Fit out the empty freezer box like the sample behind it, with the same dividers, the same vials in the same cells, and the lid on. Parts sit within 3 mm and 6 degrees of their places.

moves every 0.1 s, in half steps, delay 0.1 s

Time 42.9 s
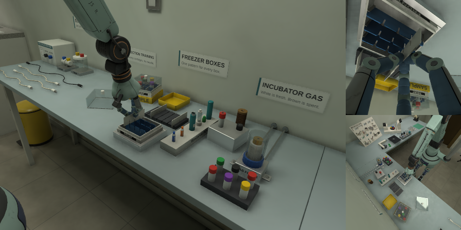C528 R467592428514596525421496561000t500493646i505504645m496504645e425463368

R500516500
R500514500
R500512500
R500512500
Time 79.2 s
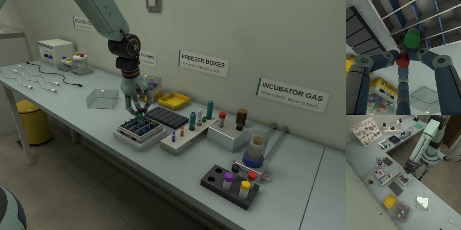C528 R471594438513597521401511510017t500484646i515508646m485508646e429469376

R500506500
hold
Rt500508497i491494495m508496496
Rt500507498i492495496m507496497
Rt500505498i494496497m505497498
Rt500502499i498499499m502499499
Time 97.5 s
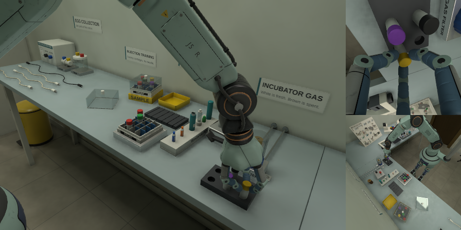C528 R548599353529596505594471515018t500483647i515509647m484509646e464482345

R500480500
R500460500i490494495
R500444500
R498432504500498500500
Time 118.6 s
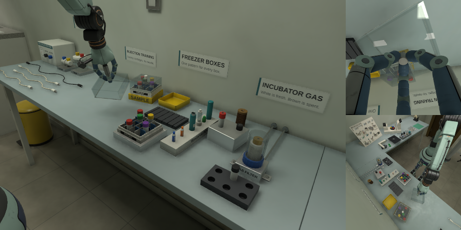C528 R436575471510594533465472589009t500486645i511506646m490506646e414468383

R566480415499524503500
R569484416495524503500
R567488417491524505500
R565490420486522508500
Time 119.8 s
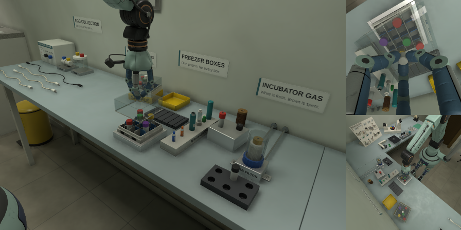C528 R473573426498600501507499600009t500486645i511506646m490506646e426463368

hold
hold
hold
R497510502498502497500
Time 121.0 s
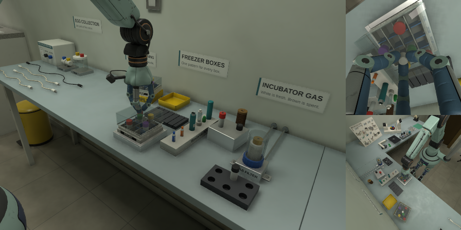C528 R473585425501600498510502600009t500486645i511506646m490506646e430468373

R500516500
R500516500
R499516498
R499520498
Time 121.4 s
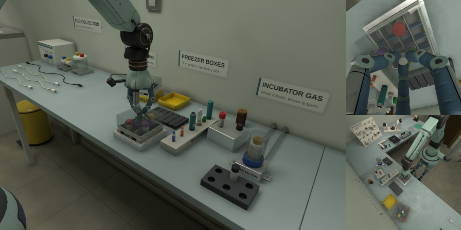C528 R473588425501600498510502600009t500487645i511506645m490506646e431469374

R500522500
R500518500
R500516500m524486482
hold
hold
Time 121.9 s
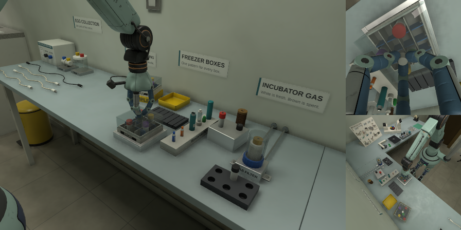C528 R473590425501600498510502600009t500486645i511506645m490505645e432470375

R500510500t500510496i487493493m513493493
R500504500t500500501i499500500m500500501
R500500500t500498500i502501500m498501500
R500496500t500496500i503502500m497502500
R500482500t500490499i508505500m490506499
R500464500t500489500i510506500m488507500
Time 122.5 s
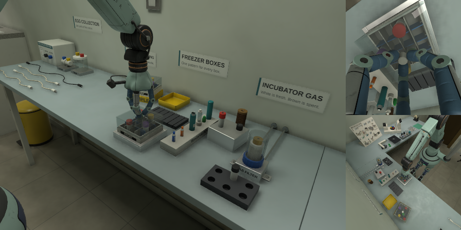C528 R473589425501600498510502600014t500483646i513507645m488507646e431469374

R496446498507500496500t500494501i508505501m491505501
R493430492516500491500t500498501
R484420481521500485500i501501501
R477420472524500481500
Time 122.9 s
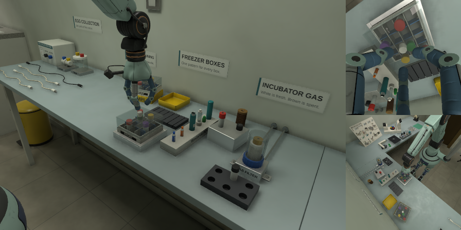C528 R472578425504600503509496599035t500474647i522513646m478513646e426463367

R469432463524500481500
R466452457521500485500
R468472461516500491500
R476488470507500496500
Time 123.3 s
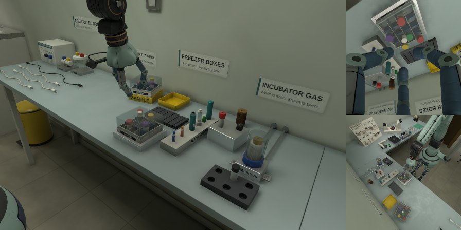C528 R467563418517596521508477597036t500474647i522513647m477513647e411452349

R486496485
hold
R500500500
hold
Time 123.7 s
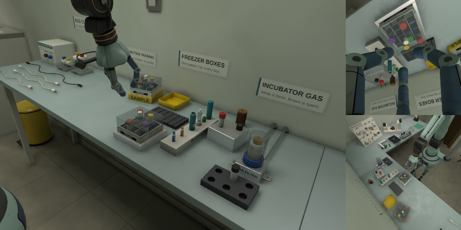C528 R463561414519595524507474596036t500474647i522513647m477513647e407450344

hold
hold
hold
hold
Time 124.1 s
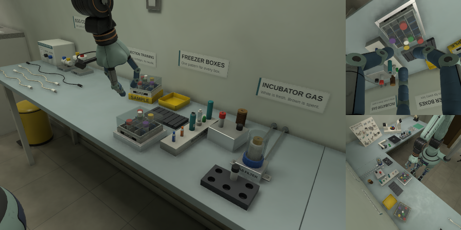C528 R463561414519595524507474596036t500474647i522513647m477513647e407450344

hold
hold
hold
hold
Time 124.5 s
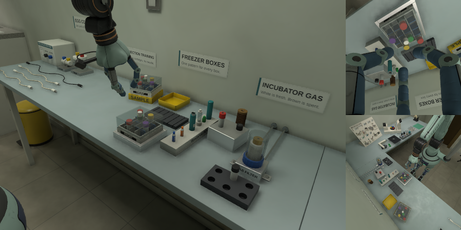C528 R463561414519595524507474596036t500474647i522513647m477513647e407450344

done
